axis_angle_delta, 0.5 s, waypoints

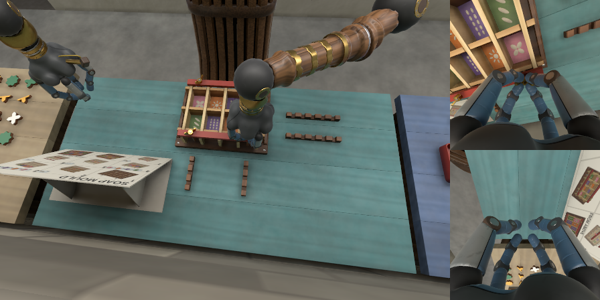R 426 -449 986, 1 0 -100, 71 -70 1, 28, tips 0 -24 178, 24 0 179, 0 24 179, -24 0 179. L 514 119 932, 0 1 -100, -45 89 1, 12, tips 0 15 178, 16 0 178, 0 -17 178, -15 0 178. Base. Camera 804 115 1604, -32 -9 -94, -11 99 -6

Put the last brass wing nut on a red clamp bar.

right position: 0.0 0.0 0.0; gripper: 2.8; index: 0.0 0.0 0.0; middle: 0.1 0.0 0.0; ring: 0.0 0.0 0.0
left position: 0.0 0.0 -0.5; rotation: -0.02 0.01 -1.00 27.1; gripper: 0.0; thumb: 0.0 -0.7 -0.4; index: -1.1 0.0 -0.6; middle: 0.1 1.1 -0.6; ring: 1.1 -0.1 -0.6
base: 0.0 0.0 0.0
